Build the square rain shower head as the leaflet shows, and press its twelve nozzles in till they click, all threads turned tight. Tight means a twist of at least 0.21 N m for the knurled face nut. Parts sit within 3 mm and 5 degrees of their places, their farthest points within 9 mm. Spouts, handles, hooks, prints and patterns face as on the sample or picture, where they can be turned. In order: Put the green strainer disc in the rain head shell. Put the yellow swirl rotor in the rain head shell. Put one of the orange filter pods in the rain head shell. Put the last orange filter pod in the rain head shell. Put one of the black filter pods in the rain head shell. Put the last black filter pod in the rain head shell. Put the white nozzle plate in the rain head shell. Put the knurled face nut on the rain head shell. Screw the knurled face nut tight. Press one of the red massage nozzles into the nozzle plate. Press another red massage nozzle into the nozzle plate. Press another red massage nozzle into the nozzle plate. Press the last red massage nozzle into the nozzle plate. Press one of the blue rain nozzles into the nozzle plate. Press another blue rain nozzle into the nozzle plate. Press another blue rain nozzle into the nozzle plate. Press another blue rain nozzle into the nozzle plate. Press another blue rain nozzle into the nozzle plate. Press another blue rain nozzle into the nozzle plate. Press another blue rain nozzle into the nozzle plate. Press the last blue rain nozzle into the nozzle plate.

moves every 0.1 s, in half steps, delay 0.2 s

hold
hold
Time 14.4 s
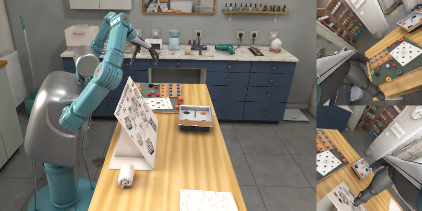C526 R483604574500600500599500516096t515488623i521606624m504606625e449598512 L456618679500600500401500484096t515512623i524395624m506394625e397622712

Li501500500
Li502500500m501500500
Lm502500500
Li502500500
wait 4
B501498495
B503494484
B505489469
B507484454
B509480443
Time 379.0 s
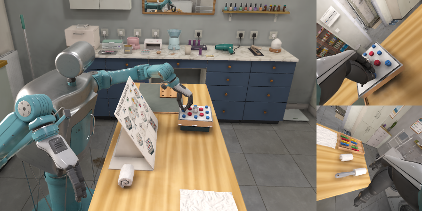C526 R440631393500600500570500428096t515488623i521606624m504606625e370632416 L535667578500600499400500509000t515460623i524447624m506444625e479640643

hold
L500500500
L500494500
L500484500i500501500
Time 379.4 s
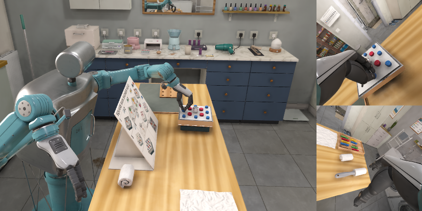C526 R440631393500600500570500428096t515488623i521606624m504606625e370632416 L535667578500600499400500509000t515461623i524447624m506444624e479640643

L500478500500502500500m500502499
L500478500502510499500t500498499m500501500
L502482499503520498500t500497499i499502500m500501500
L502486499504522500500t500500501i500502501m500502501
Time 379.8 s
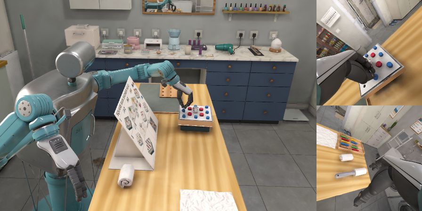C526 R440631393500600500570500428096t515488623i521606624m504606625e370632416 L535663578500600500401500510000t515459623i524448624m506446624e479639643

Lt500500502m500503501
Lm500503501
L500500500t500501500m500499500
L500498500502506499500t500502500i500499500m500498500
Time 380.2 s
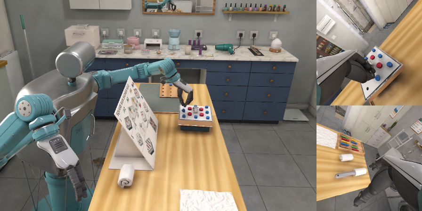C526 R440631393500600500570500428096t515488623i521606624m504606625e370632416 L535661578501600502402500521000t515459624i524449626m506448625e479638643

L500494500503512498500t500504500i500496500m500495500
L498488501505520497500t500505500i500492500m500494500
L497486499508526498500t500505500m500495500
L497484499510528497500i500495500
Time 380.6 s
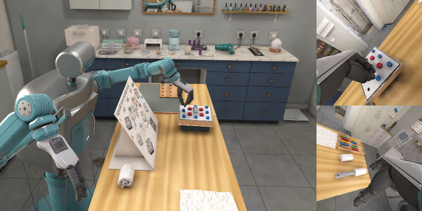C526 R440631393500600500570500428096t515488623i521606624m504606625e370632416 L535660578502600504404501527001t515462625i524447625m506445625e479638643

L497484499510530497500
L498486501509526495500m500499500
L498488501507522496500
L498492501503514498500
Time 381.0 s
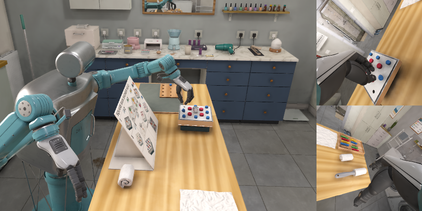C526 R440631393500600500570500428096t515488623i521606624m504606625e370632416 L535657578505599510412500547010t515466625i524441625m506441625e478637643

hold
hold
hold
Lt500503500i500496501m500501499
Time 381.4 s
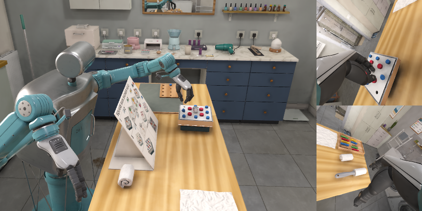C526 R440631393500600500570500428096t515488623i521606624m504606625e370632416 L535655578508599511416501554010t515466625i524441625m506440625e478637644

Lt500514502i499483503m499510490
Lt500530502i499467502m499518472
Lt500539499i496462498m499514463
Lt501534496i493470495m501507463
Li493484496m501500478
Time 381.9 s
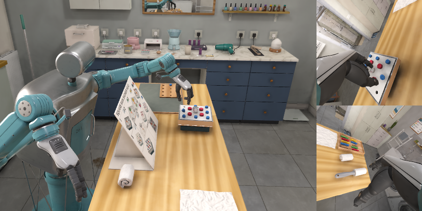C526 R440631393500600500570500428096t515488623i521606624m504606625e370632416 L535656578508599511416500554034t515485627i523417629m505455606e478637644

Lm501500490
Lm500499496
Lm500499497
L500500500500502500500t499491502i499507502
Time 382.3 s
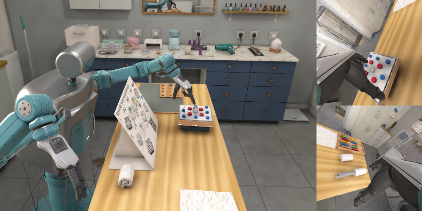C526 R440631393500600500570500428096t515488623i521606624m504606625e370632416 L535656578508599511416500554071t516512623i516394624m506458576e478637644

L500502500502510496500t499485502i499511502
L498504501503520494500t500483501i500512501
L497506499504528491500t500488500i500512500
L498506501503532489500t500489500i500510500
L498506501503534489500t500487500i500511500
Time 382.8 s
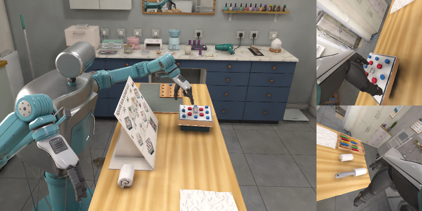C526 R440631393500600500570500428096t515488623i521606624m504606625e370632416 L535656578511599512420502560053t515499625i515405626m506457574e478637645

L496506500503534489500t500485500i500511500
L497506502503534489500i500511500
L498506501503534489500t500491500i500512500
L498506501504534491500t500502500i500503500e490502515
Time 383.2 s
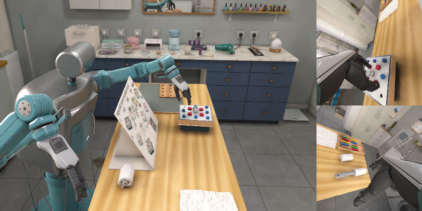C526 R440631393500600500570500428096t515488623i521606624m504606625e370632416 L535657578522597511437506578032t515484624i515419626m506457574e475640649

L498506501504534491500t500497499i500505499m500500499
L498506501503532489500t500500499i500503500m500499500
L498506501503532489500t500496500i500505500m500500501
L497506502505534488500i500504500m500500501
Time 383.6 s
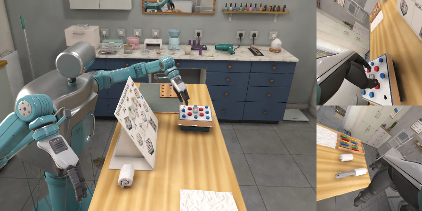C526 R440631393500600500570500428096t515488623i521606624m504606625e370632416 L534658578531595507459507591022t515479624i515427625m506457574e473641652

L497506502505534488500t500497501
L498508504503534489500t500499500i500503499
L499506503503534489500t500495499i500507499m500500498
L499508503504534491500t500499500i500501500m500500499
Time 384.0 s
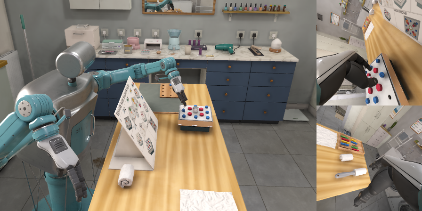C526 R440631393500600500570500428096t515488623i521606624m504606625e370632416 L534660578540592501483507598016t515475624i515432625m506457574e472643653

L498506501504534491500t500495499i500503499m500500499
L498506501505534488500t500501501i500497501m500500501
L498506501505532488500t500501500
L499506503504530491500
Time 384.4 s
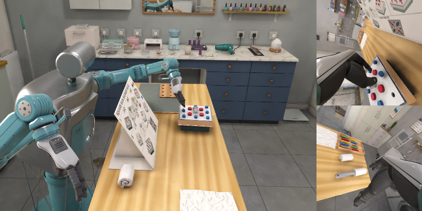C526 R440631393500600500570500428096t515488623i521606624m504606625e370632416 L534661578546588492509505600011t515473624i516435625m506457573e472645654

L499506503502526492500t500501500
L500504500501516495500
hold
hold
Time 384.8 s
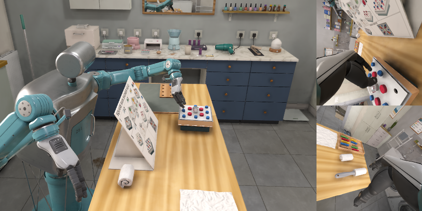C526 R440631393500600500570500428096t515488623i521606624m504606625e370632416 L534662579550585483530501595013t515473624i516433626m506457574e472646653

hold
L498510501500494500500
L497518499500490500500e491498512
L497524499500492500500
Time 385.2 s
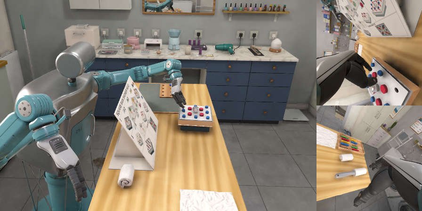C526 R440631393500600500570500428096t515488623i521606624m504606625e370632416 L534662578550585482533500594014t515474624i516433626m506457574e472647653

L498524501
L500522500
L500516500
L500510500
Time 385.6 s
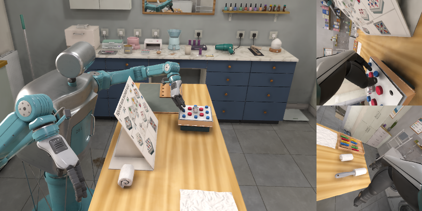C526 R440631393500600500570500428096t515488623i521606624m504606625e370632416 L534666578551585485528500596014t515474624i516433626m506457574e471647655

L500506500t500497500i500504500
Lt500495500i500506500
Lt500495500i500506500
Lt500496500i500507500
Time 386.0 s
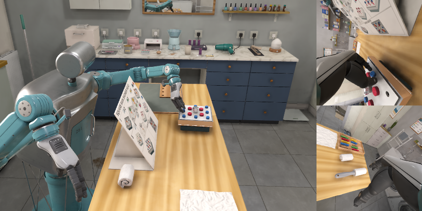C526 R440631393500600500570500428096t515488623i521606624m504606625e370632416 L534669578551585485528500596013t515473624i516434626m506457574e470648655

Lt500496500i501507500
Lt500498499i500504498
Lt500494498i501507497m500500498
Lt501490497i501509496m500500497
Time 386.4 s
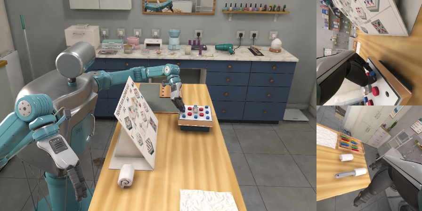C526 R440631393500600500570500428096t515488623i521606624m504606625e370632416 L534669578551585485528500596006t515469625i515440627m506457574e470648655

hold
L500496500m500500497
L500492500501498502500m500500497
L499490498499492505500m500500497
